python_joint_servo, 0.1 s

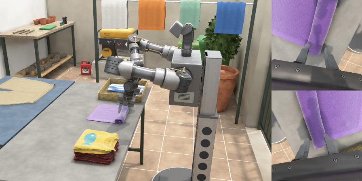R joints 105 11 -115 128 -66 -17 114, 435 -95 73, 26 6 -96, 97 -2 26, 42. L joints 105 11 -116 128 -66 -17 114, 435 95 72, 26 -7 -96, -97 -2 -26, 42. Torso joints 688. Base. Camera 62 1799 923, 16 -92 -37, -98 -17 1
right.servo_j([1.826, 0.196, -2.010, 2.234, -1.160, -0.296, 1.996])
right.gripper.move(0.042)
left.servo_j([1.828, 0.194, -2.019, 2.233, -1.149, -0.302, 1.988])
left.gripper.move(0.042)
torso.move(0.688)
base.move(0.000, 0.000, 0.000)

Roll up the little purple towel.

right.servo_j([1.791, 0.171, -2.042, 2.247, -1.173, -0.391, 2.032])
left.servo_j([1.802, 0.142, -2.059, 2.242, -1.161, -0.388, 2.055])
torso.move(0.689)
